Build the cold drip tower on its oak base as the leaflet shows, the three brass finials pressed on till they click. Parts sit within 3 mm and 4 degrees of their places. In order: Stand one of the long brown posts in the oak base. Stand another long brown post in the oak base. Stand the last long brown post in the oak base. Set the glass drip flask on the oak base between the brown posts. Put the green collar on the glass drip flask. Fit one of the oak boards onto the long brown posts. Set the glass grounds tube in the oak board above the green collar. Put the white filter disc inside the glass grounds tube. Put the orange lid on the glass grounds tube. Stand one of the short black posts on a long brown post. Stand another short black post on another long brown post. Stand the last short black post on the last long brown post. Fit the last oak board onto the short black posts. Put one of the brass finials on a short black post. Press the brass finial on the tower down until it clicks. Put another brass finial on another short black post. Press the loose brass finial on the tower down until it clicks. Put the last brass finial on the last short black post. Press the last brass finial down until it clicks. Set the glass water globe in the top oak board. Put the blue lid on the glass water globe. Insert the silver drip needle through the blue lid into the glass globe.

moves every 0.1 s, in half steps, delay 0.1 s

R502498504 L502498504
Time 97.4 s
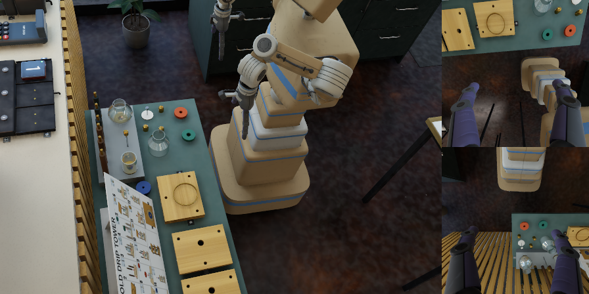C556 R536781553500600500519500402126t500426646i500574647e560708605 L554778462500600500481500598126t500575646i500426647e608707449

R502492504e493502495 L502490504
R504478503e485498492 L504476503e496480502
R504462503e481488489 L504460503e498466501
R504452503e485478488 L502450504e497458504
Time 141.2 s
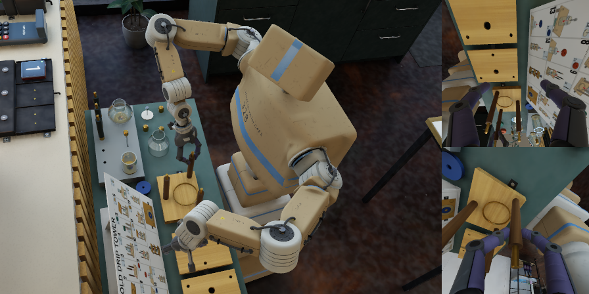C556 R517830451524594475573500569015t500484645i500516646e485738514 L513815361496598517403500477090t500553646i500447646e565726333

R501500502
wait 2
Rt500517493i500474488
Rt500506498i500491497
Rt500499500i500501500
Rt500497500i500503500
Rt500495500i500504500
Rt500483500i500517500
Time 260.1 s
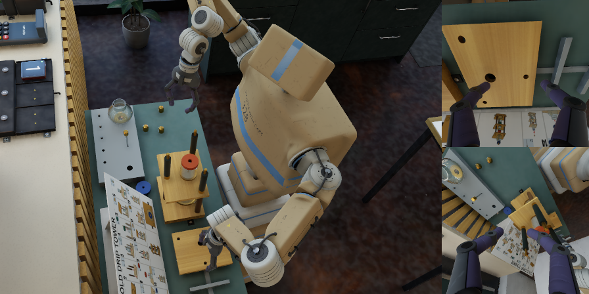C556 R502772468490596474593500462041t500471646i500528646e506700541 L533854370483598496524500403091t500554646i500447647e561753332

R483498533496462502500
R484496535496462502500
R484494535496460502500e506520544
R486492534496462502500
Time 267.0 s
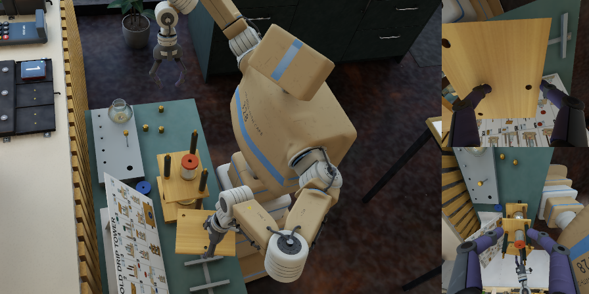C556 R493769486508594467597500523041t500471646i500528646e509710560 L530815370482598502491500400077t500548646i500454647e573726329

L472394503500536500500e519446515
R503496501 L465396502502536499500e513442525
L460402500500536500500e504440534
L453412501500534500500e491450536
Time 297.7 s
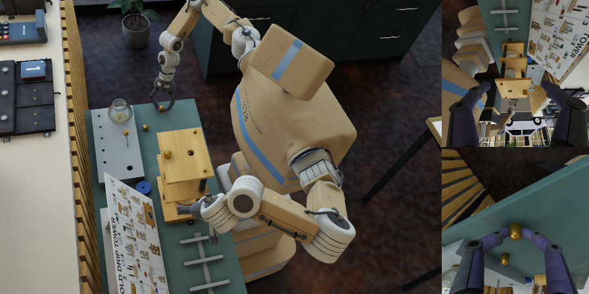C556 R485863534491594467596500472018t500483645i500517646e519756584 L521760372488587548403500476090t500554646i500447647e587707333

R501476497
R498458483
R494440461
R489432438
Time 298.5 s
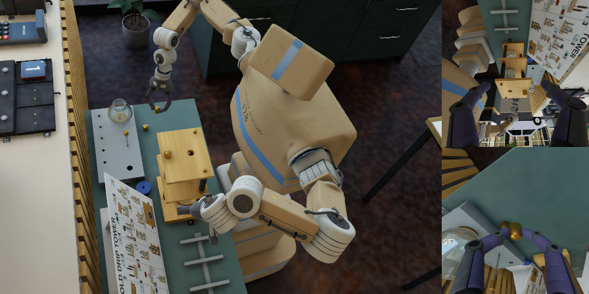C556 R481842515490594467596500473017t500483645i500517646e512752579 L521760372488587548403500476090t500554646i500447647e587707333

R495426415500490500500
R507424420499488498500 L504498500
R518420424499486498500
R528418430500486500500e462456447
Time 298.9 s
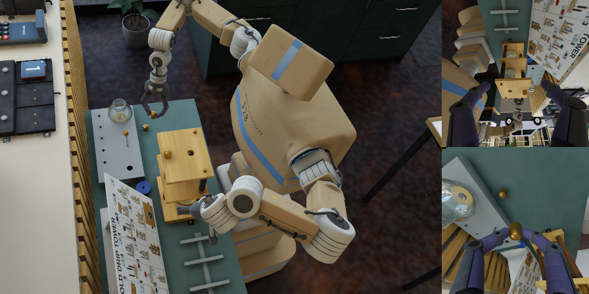C556 R480827497493594466598500480017t500483645i500517646e501746568 L521760372488587548403500476090t500554646i500447647e587707333

R537418435500488500500e469446451
R542416436500488500500e474440448
R543418438501486497500e478442446
R542418436499486498500e484440441
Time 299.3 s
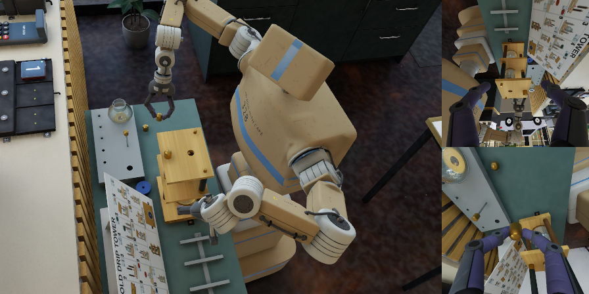C556 R488809483495594466599501489017t500483645i500517646e496734557 L521760372488587549403500476090t500554646i500447647e587707333

R542416436499486498500e488442441
R542416436499486498500
R543416438499488498500
R543418438500488500500
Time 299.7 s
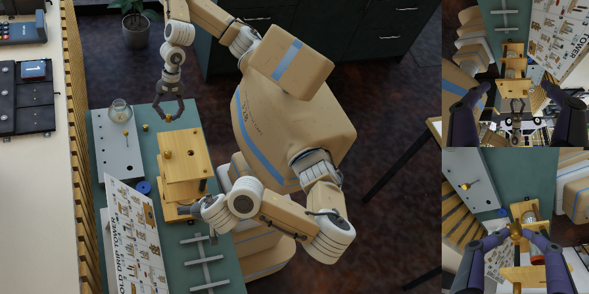C556 R496791469499594466600500499017t500483645i500517646e494720544 L521760372488587549403500476090t500554646i500447647e587707333

R542418436500486500500
R543422434499486498500
R545430428499488498500
R546438423498488501500e522454424
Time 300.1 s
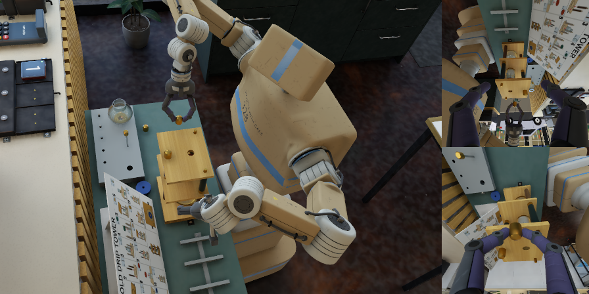C556 R506774454503594467600500509017t500483645i500517646e497709529 L521760372488587549403500476090t500554646i500447647e587707333

R546446418498488501500e528458421
R547454416499488498500e529468416
R547460416499488498500e534474416
R545470417498490501500
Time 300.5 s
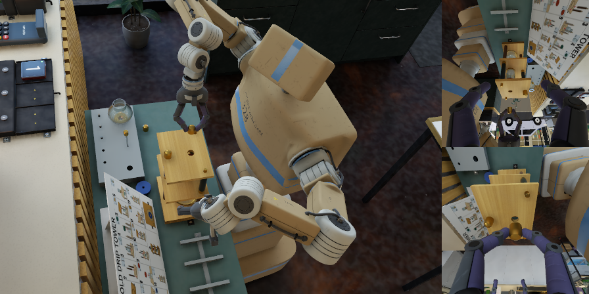C556 R516763435506594467598500518017t500483645i500517646e504700510 L521760372488587549403500476090t500554646i500447647e587707333

R542486423498492501500
R537510436
R530536449
R520552465
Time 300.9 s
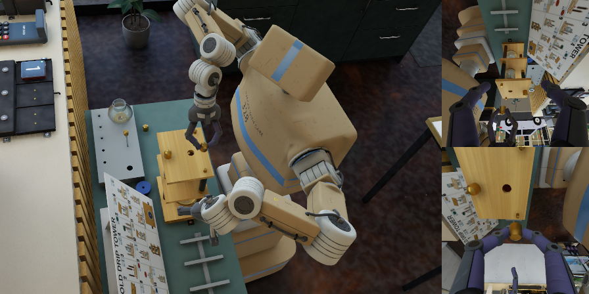C556 R524763419508594468597500523017t500483645i500517646e510700495 L521760372488587549403500476090t500554646i500447647e587707333

R511560481
R506552495
R505534502497498499500
R502520504
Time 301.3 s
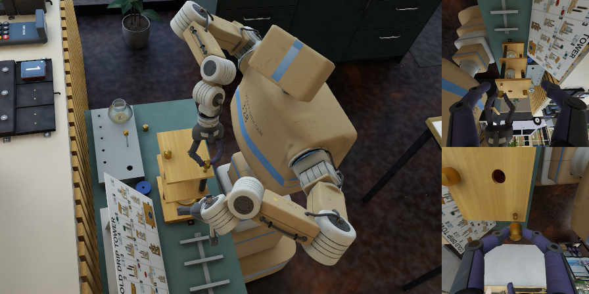C556 R527775414508594468597500523017t500483645i500517646e507707491 L521760372488587549403500476090t500554646i500447647e587707333

hold
R502498504
hold
hold
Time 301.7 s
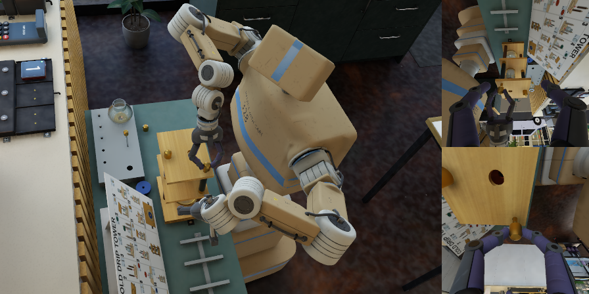C556 R527777414508594467597500524017t500483645i500517646e506707491 L521760372488587549403500476090t500554646i500447647e587707333

hold
hold
hold
R501498506
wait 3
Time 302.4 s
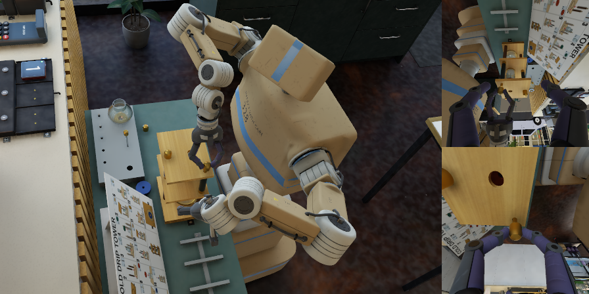C556 R526777415508594467597500524017t500483645i500517646e506707491 L521760372488587549403500476090t500554646i500447647e587707333

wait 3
R499500503
R499504503
R499506503
R500504504
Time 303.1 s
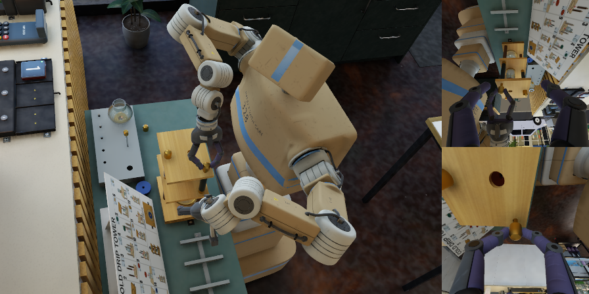C556 R526778414508594467597500524017t500483645i500517646e505708491 L521760372488587549403500476090t500554646i500447647e587707333

R502504504
R502508504
R502514504
R502518504
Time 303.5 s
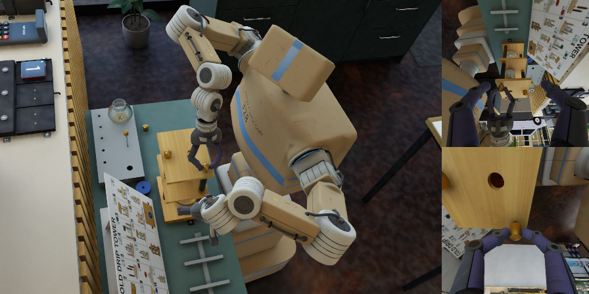C556 R526781415508594467597500524017t500483645i500517646e504709490 L521760372488587549403500476090t500554646i500447647e587707333

R502510504
hold
hold
hold
hold
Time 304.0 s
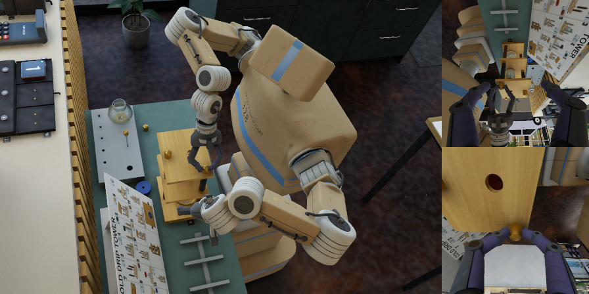C556 R526782415508594467597500524018t500483645i500517646e504710490 L521760372488587549403500476090t500554646i500447647e587707333

Rt500509497i500485495
R502498504t500499500i500499500
R502496504t500498500i500502500
R502492504t500498500i500503500
R502484504
R502478504
R502484504
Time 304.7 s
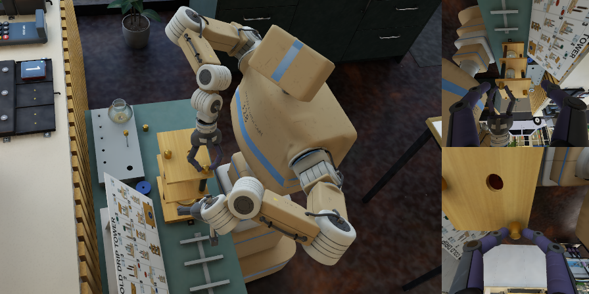C556 R526780415508594467597500524024t500480646i500520646e505709491 L521760372488587549403500476090t500554646i500447647e587707333

hold
Rt500499500i500501500
Rt500498500
Rt500504500i500495500
Rt500504500i500495500
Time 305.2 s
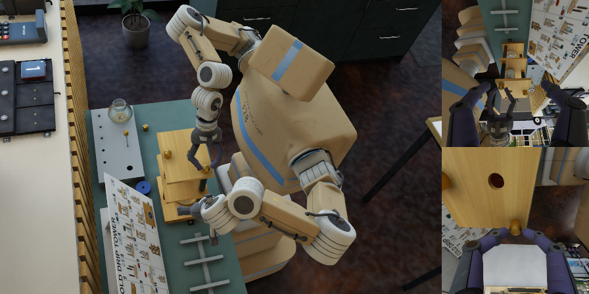C556 R526779415508594467597500524024t500480646i500520646e505709491 L521760372488587549403500476090t500554646i500447647e587707333

Rt500504500
R502496504t500504500i500495500
Rt500499500i500495500
Rt500505498i500492497
hold
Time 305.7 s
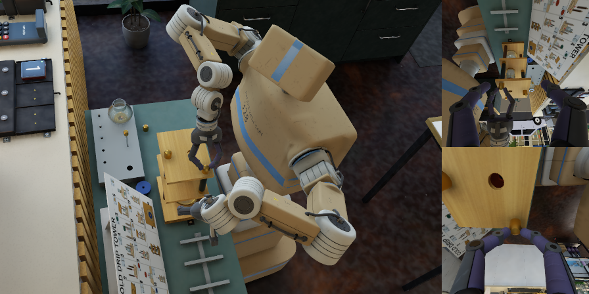C556 R526779415508594467597500524016t500482646i500515647e505708491 L521760372488587549403500476090t500554646i500447647e587707333

Rt500508498i500492497
Ri500493498
R502500504
R502504504t500505498
R502506504i500492497
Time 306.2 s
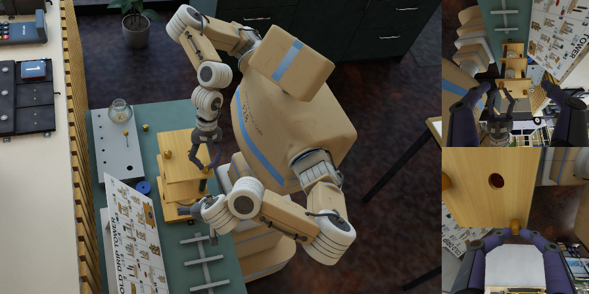C556 R526779415508594467597500524013t500485646i500515647e505709491 L521760372488587549403500476090t500554646i500447647e587707333

R502510504
R501516502
R501518502
R502516504
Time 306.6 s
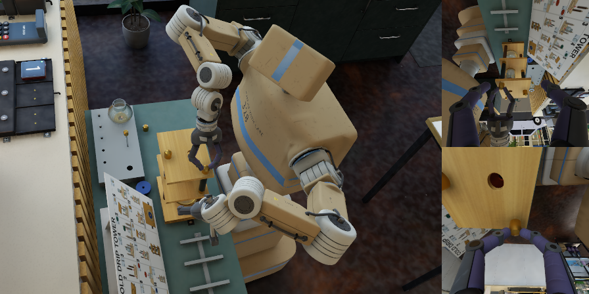C556 R526780415508594466597500524014t500484645i500515646e504709491 L521760372488587549403500476090t500554646i500447647e587707333

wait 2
R500514504503500501500t500503499i500496499
R500512504t500500501i500499500
Rt500498500i500502500
Rt500496500i500503500
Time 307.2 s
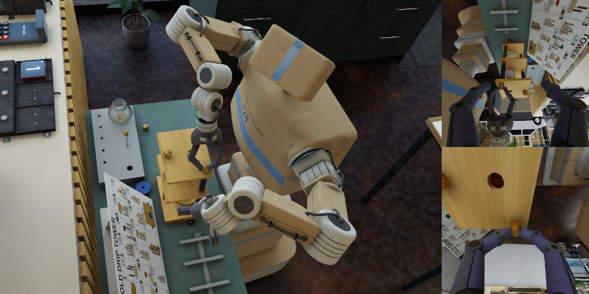C556 R526780415508594467597500524016t500484645i500516645e504709491 L521760372488587549403500476090t500554646i500447647e587707333

hold
hold
Ri500499500
hold
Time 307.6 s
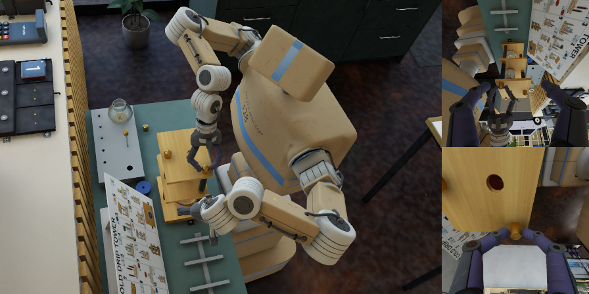C556 R526782415508594467597500524023t500480645i500519646e504710490 L521760372488587549403500476090t500554646i500447647e587707333

hold
Rt500502501i500497501
hold
Rt500503501i500502501
Rt500506498i500489496
Rt500515493i500476489
Rt500521489i500466481
Ri500468483
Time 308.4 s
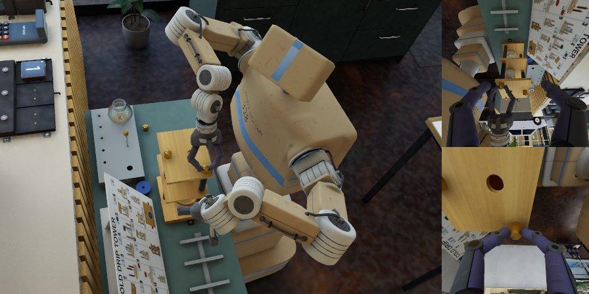C556 R526782415508594467597500524017t500483645i500517646e504710490 L521760372488587549403500476090t500554646i500447647e587707333

Rt500521490i500467483
hold
R502494504t500521490
R502492504
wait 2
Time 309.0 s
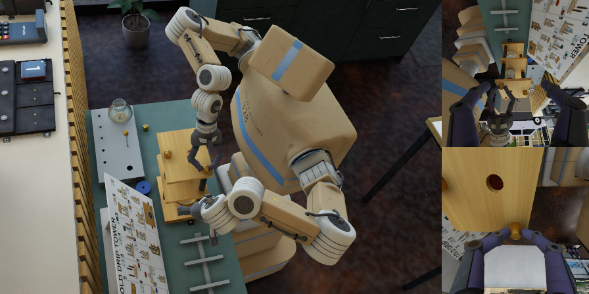C556 R526781415508594467597500524017t500483645i500517646e504710490 L521760372488587549403500476090t500554646i500447647e587707333

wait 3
R502498504t500511496i500482493
R502502504t500501500i500499500
Rt500498500i500502500
R502496504t500496500i500504500
R502486504t500491500i500509500
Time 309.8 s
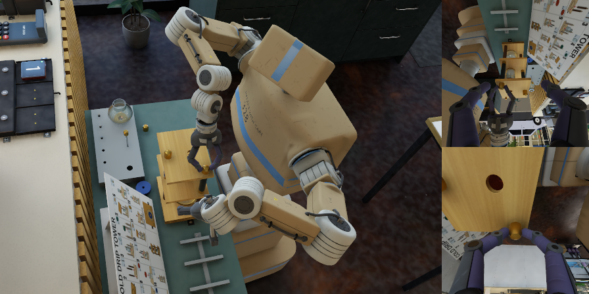C556 R526782415508594467597500524022t500481646i500519646e504710490 L521760372488587549403500476090t500554646i500447647e587707333

R502474504t500490500i500509500
R498464510t500494500
R492462520i500503500e506478521
R480482541e488488539
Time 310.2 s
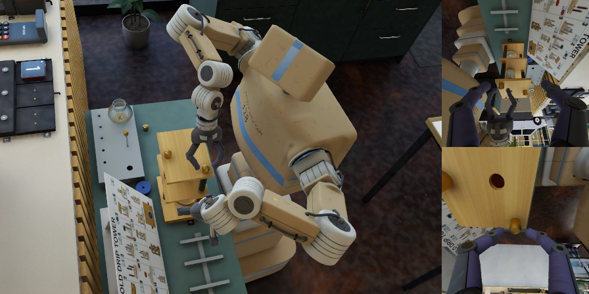C556 R526776416508594467597500524040t500472646i500528646e505706493 L521760372488586549403500476090t500554646i500447647e587707333

R466504562
R455516574
R452516578
R450508579
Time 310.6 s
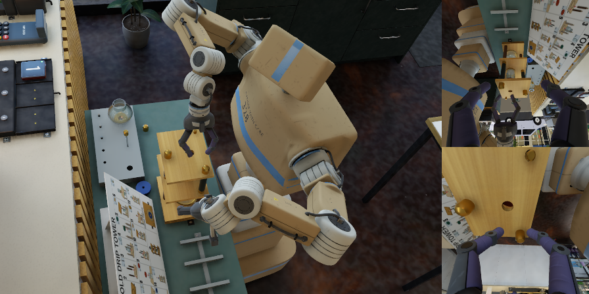C556 R517777429508594467597500524040t500472646i500528646e498709508 L521760372488587549403500476090t500554646i500447647e587707333

R449500582
R447498587
R447500591e495512592
R448504593502502499500
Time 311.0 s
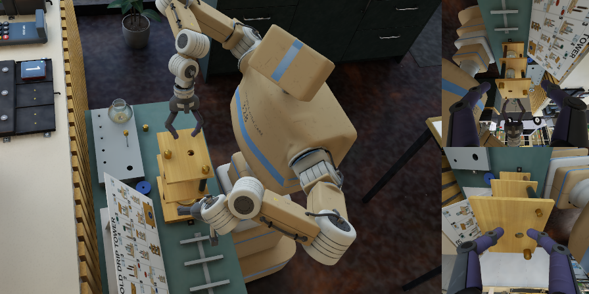C556 R506778447508594467597500524040t500472646i500528646e495712528 L521760372488586549403500476090t500554646i500447647e587707333

R450508592503508501500
R451514590504516503500
R455518585505522502500
R455526583507528501500e514518560
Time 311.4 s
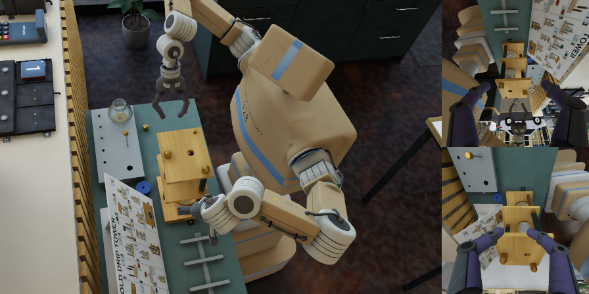C556 R494781467505594467599500515040t500472646i500528646e497717546 L521760372488587549403500476090t500554646i500447647e587707333

R455532581507532501500e521510555
R458538577507534501500e518514549
R463546573506534499500
R465552564506532499500
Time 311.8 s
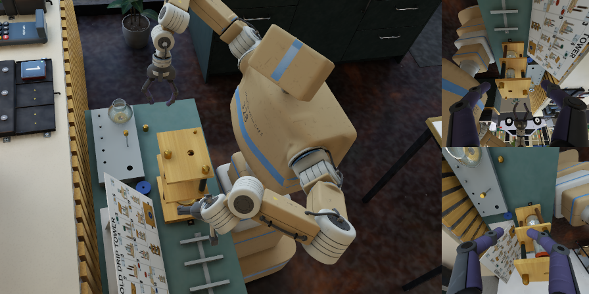C556 R484789484498596471600500491040t500472646i500528646e501721558 L521760372488587549403500476090t500554646i500447647e587707333

R469558558505530502500
R472564552505530502500
R475572548506532499500
R479578542506532499500
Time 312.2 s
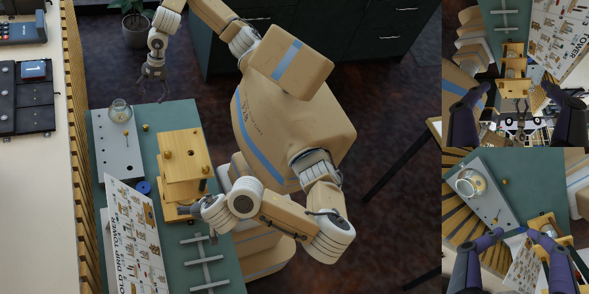C556 R477803497492597476595500468040t500472646i500528646e501730564 L521760372488587549403500476090t500554646i500447647e587707333

R480586537504532500500
R484590530504534500500
R488590524506534499500
R491592518504532498500
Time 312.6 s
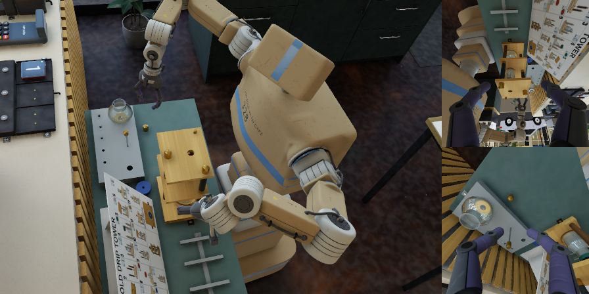C556 R473823505489598482584500446040t500472646i500528646e499740564 L521760372488587548403500476090t500554646i500447647e587707333

R493598513504532498500
R496592509503526501500
R498586505503518501500e483538475
R501558502500510500500
